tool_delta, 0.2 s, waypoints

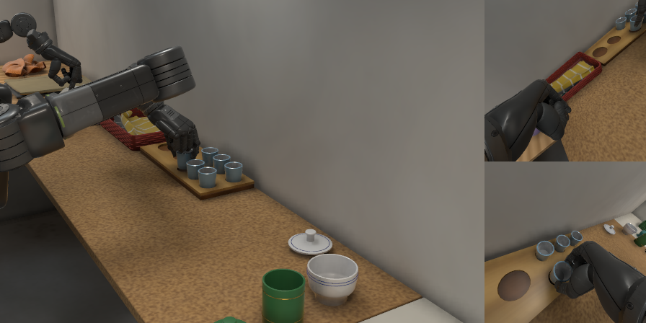R -147 538 1480, 10 98 19, 90 0 -44, 23, tips 15 20 124, 15 71 125, 6 45 62, -10 43 56, -22 42 51. L -506 450 1773, 4 99 -10, -94 0 -34, 0, tips 21 -44 81, 17 -48 125, 6 -43 74, -10 -40 66, -22 -39 60. Base. Camera 602, 0 35 94, 100 0 0

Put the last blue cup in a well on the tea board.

R498500507499499500485t501511498i501488498m500500500r500499499l500500500 L500500500t500500500i500500500m500500500r500500500l500500500 B500500500
